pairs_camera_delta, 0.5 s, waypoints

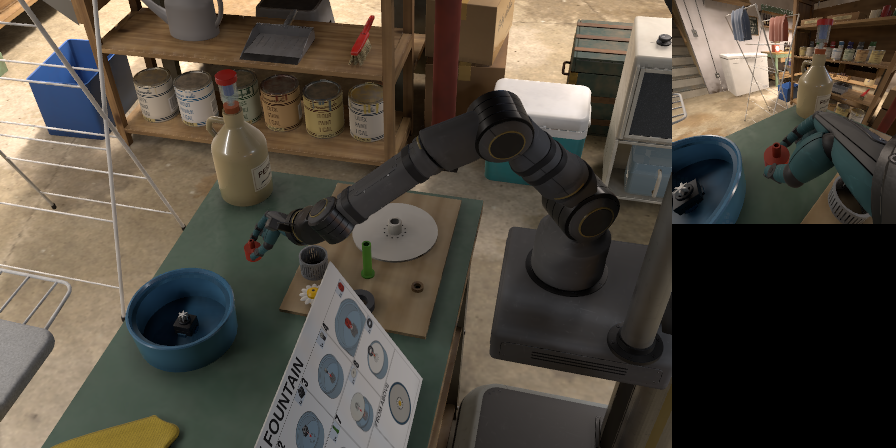R -155 43 1355, -63 66 42, -19 -65 73, 15, tips 13 18 104, 13 55 105, 6 37 53. Base. Camera 1063, -6 -74 -67

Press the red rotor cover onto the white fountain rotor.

position x=-112 y=+71 z=-25 rotation rx=-1.1 ry=-13.0 rz=-11.3 grip=-15 thumb thumb_x=+5 thumb_y=+38 thumb_z=-17 index index_x=+7 index_y=-35 index_z=-20 middle middle_x=+0 middle_y=+0 middle_z=+0 | base forward=+0 left=+0 turn_left=+0.0
